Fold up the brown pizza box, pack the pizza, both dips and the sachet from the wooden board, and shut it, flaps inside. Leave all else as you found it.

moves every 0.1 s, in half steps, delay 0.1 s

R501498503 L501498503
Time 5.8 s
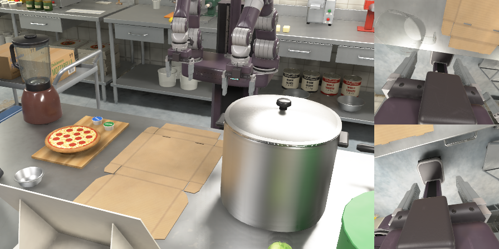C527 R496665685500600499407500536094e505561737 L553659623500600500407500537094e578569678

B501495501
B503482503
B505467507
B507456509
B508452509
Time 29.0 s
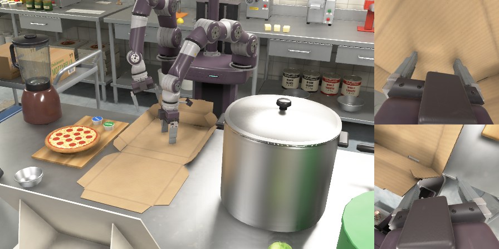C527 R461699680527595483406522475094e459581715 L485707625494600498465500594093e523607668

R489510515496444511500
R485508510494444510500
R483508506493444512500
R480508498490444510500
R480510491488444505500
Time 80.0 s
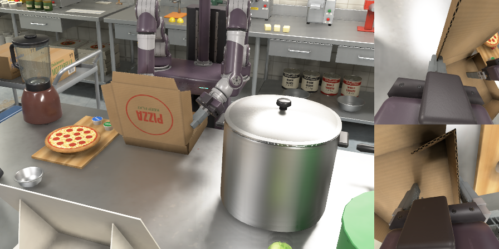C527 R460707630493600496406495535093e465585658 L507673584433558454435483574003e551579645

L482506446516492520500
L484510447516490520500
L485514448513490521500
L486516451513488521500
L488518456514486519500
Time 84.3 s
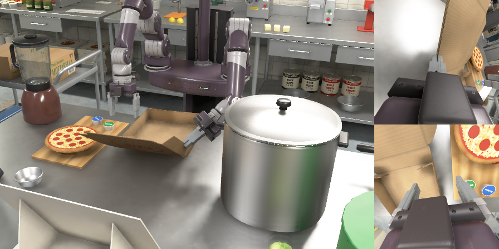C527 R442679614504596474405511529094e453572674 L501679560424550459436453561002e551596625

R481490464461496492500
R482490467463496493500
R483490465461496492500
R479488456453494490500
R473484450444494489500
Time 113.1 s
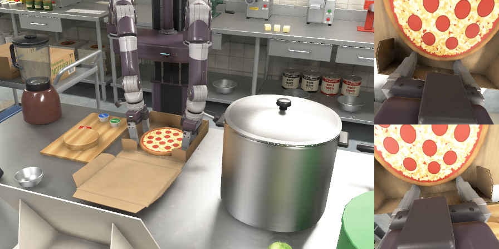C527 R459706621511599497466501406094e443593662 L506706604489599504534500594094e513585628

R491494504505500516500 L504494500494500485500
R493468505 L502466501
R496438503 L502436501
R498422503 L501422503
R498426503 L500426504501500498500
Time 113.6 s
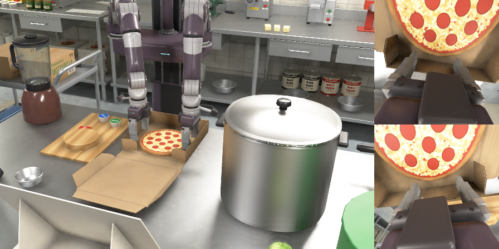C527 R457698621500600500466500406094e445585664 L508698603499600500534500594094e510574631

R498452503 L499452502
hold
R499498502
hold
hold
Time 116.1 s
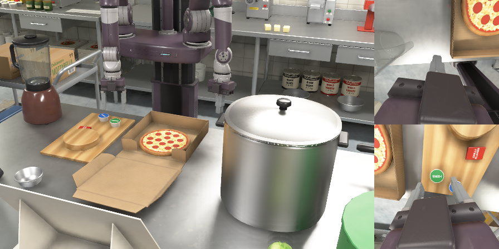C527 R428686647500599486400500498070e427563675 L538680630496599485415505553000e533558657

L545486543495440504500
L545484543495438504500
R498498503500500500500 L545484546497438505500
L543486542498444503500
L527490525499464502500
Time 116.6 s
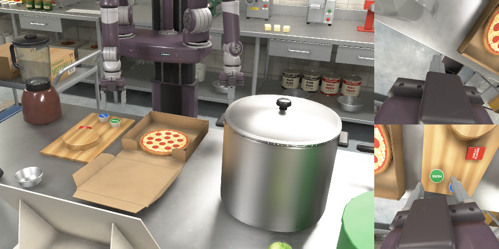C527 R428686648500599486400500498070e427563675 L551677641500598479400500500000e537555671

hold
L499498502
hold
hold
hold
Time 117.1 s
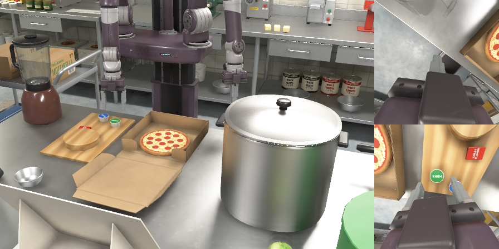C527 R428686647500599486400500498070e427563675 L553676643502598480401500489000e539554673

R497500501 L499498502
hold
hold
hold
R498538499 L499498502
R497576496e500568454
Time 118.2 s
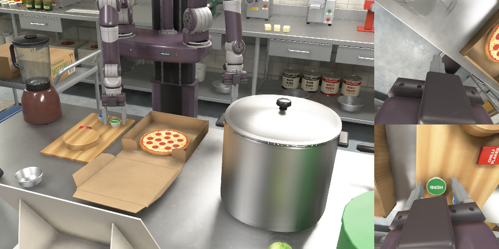C527 R428704646500599487400500498070e427578666 L553676642502598480401500489000e539554673

R500498504500500500460
R499500502500500500460
R499500502500500500460
R499500502500500500460
R499500502500500500490
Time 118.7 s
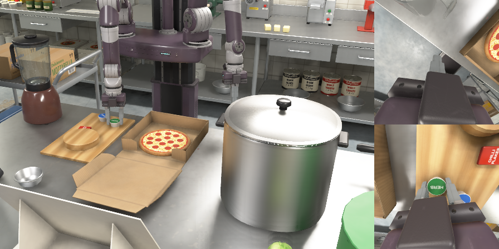C527 R428704646500599486400500498045e427578666 L553676643502598480401500489000e539554673

R499500502500500500490
R499500502500500500490
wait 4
R499456502
R506416501498502499500
R527408497500506500500
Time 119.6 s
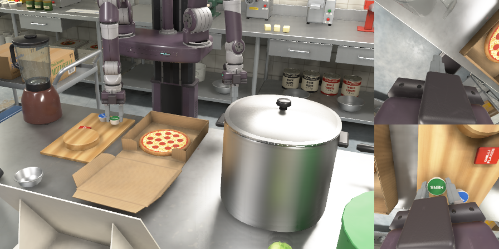C527 R428698646500599486400500498045e427575668 L553676642502598480401500489000e539554673

R549426495503512499500
R574452491504518500500
R593476486506522501500
R602490486504524500500
R605496485504524497500
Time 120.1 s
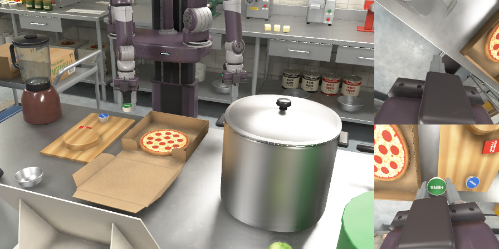C527 R445684643499599489401500513045e438563675 L553676643502598480401500489000e539554673

R604500487505524496500
R604498487505524496500
R604498487505524496500
R605498485505524496500
R605498485504524497500
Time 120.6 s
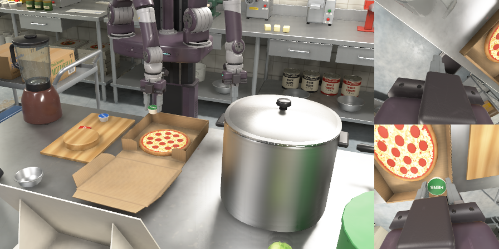C527 R476684639498600495407500536045e458569676 L553676643502598480401500489000e539554673

R605498485504524497500
R605500485504524497500
R602506486505522496500
R592522487503520495500
R579544489502518497500
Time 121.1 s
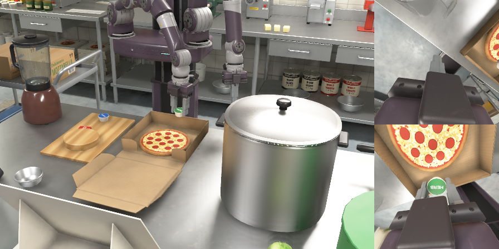C527 R502686635499600500416499555045e471583676 L553676643502598480401500489000e538554673

R551566494501512498500
R524578498499506497500
R507572499
R501556503499502497514
R498532503498500499500
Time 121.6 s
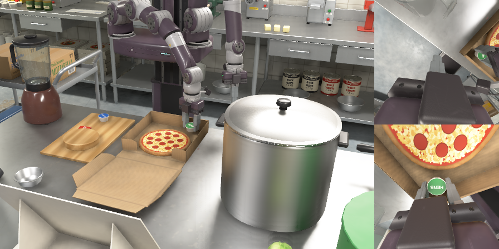C527 R510703634499600501420499560045e475600675 L553676643502598480401500489000e538554673

R499510502
hold
hold
hold
R496454503
R491412504500500500512
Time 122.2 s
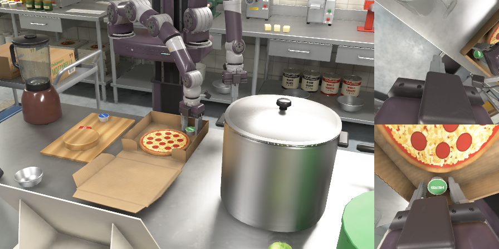C527 R510705634499600500420499560059e475601675 L553676643502598480401500489000e538554673

R472402509498496499500
R447422516497492501500
R420450524499490502500e460422510
R404474529498486503500e454436509
R394490530498484503500e452448508
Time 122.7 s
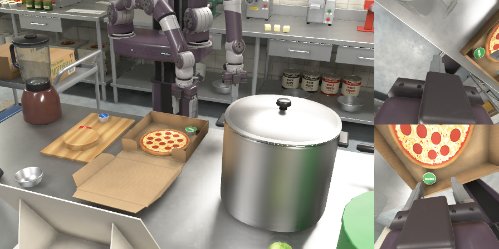C527 R497686637500600498417501555071e467577677 L553676643502598480401500489000e539554673

R391494531498486503500e448456507
R392498533498486503500
R392498533496484503500 L499498502
R390498532496484503500
R390498532497486505500
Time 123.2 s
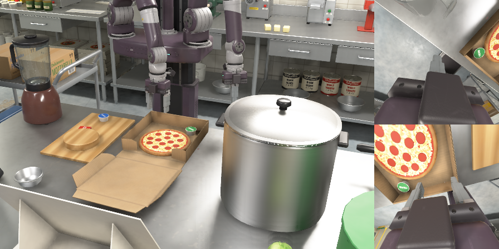C527 R472685644499600494410502544071e455568679 L553676643502598480401500489000e539554673

R392498533497486505500
R392500533496484503500
R393500532496484503500
R393498532496486503500
R391498531495486504500
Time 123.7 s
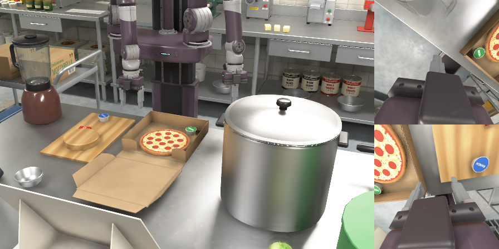C527 R443685652499600491405502531071e439562680 L553676643502598480401500489000e539554673

R391500531497486505500
R393504532498484503500
R401508529496486503500
R437506518498492503500
R475500507
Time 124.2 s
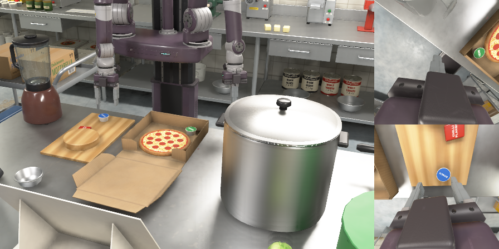C527 R414687660499599486401501517071e417563685 L553676643502598480401500489000e539554673

hold
R500498500499500502500
hold
hold
hold
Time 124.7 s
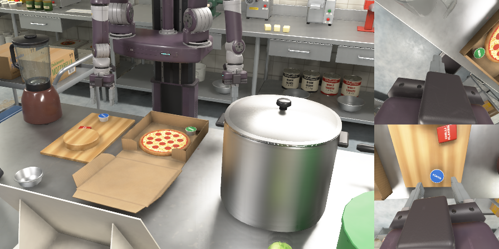C527 R413687660498599486401500516071e417563686 L553676643502598480401500489000e539554673

hold
R498538499
R498576499
R497580501
R499562502
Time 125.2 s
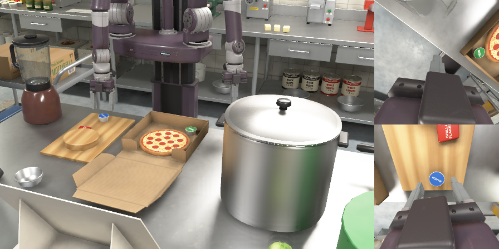C527 R413695659498599487401500516071e417571685 L553676643502598480401500489000e539554673

R499536502
hold
hold
R501498503500500500460
R499500502500500500460
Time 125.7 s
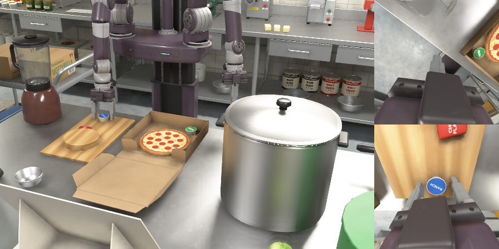C527 R413703659498599486401500517071e417580685 L553676643502598480401500489000e539554673

R499500502500500500460
R499500502500500500460
R499500502500500500490
R499498502500500500490
R499498502500500500490
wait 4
R502456501
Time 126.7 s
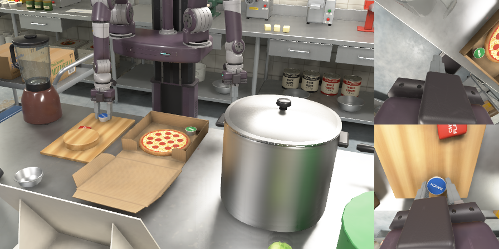C527 R413703659497599487401500516045e417580685 L553676643502598480401500489000e539554673

R507416499
R527410497503496499500
R552428493504490500500
R577456486505488498500
R593478481507486499500
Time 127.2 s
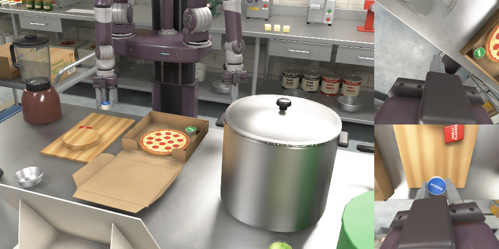C527 R419687658497599487401499513045e421563685 L553676643502598480401500489000e539554673

R601492479508484498500
R603498480506482497500
R604502483505482498500
R606504483505482498500
R606504483506484497500
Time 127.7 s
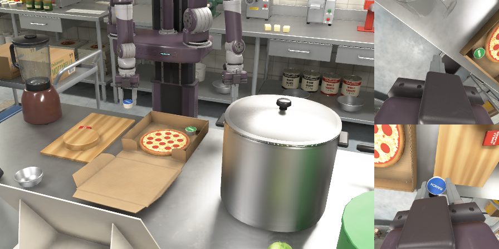C527 R448684651498600494400498498045e445560674 L553676642502598480401500489000e539554673

R603506484506484497500
R594522484506484497500
R581542486505486498500
R553564491504492497500
R525578496501496498500
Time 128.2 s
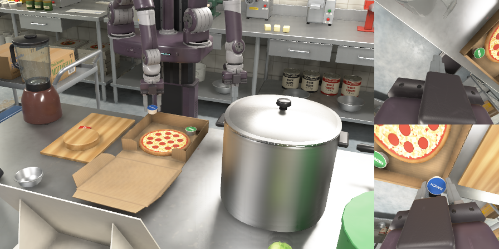C527 R470689647499600500401499485045e457568673 L553676643502598480401500489000e539554673

R509574500
R501558503498500499513
R498532503
hold
hold
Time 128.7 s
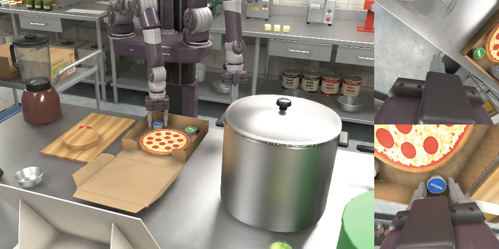C527 R474705646499600500401499484058e461583669 L553676643502598480401500489000e539554673

hold
R499500502
hold
hold
hold
R499454502
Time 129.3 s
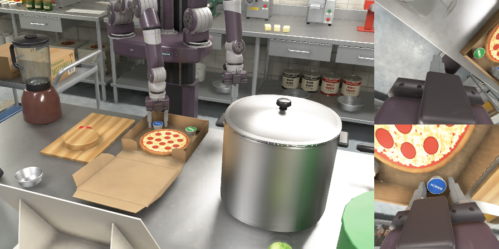C527 R474705646500600500401500484058e461583669 L553676643502598480401500489000e539554673

R493410501500500500510
R470404500500502500500
R444424498500506500500
R419452493502510501500
R402476491502514501500
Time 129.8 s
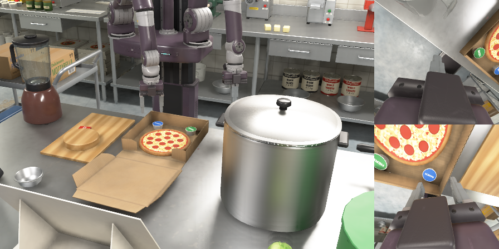C527 R463686645500600499401500487068e452566672 L553676643502598480401500489000e539554673

R391490489502514501500
R389496490500514500500
R388498492500514500500
R389498493501514503500
R389498493501514503500
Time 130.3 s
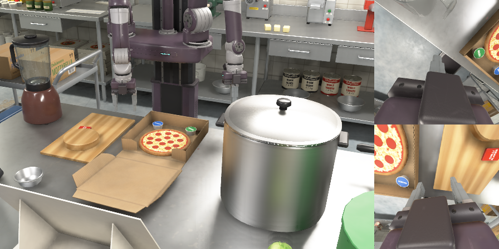C527 R435685642501600500400501500068e431564669 L553676643502598480401500489000e539554673

R388500492499514502500
R389500490499514502500
R389500490499514502500
R390508491501514503500
R398516493501512503500
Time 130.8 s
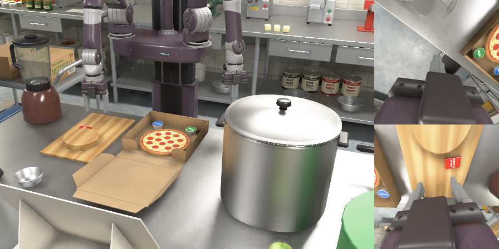C527 R406686638500600500401500513068e411566668 L553676643502598480401500489000e539554673

R436512496
R475504500
hold
hold
hold
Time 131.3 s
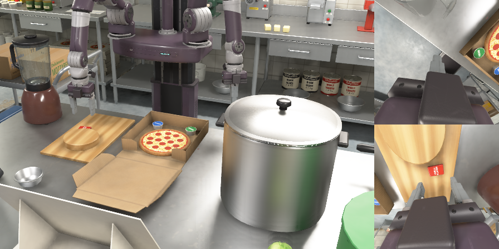C527 R398687638500600500401500516068e406568668 L553676643502598480401500489000e539554673

hold
R497538494500498500500
R496574486500494500500
R496582491
R497566496498498499500
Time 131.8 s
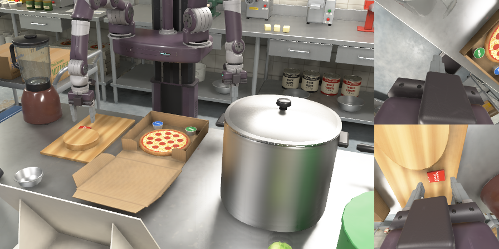C527 R397700635500600501401499513068e405579664 L553676643502598480401500489000e539554673

R499536502
R500510504
hold
R499498502500500500460
R500500500500500500460
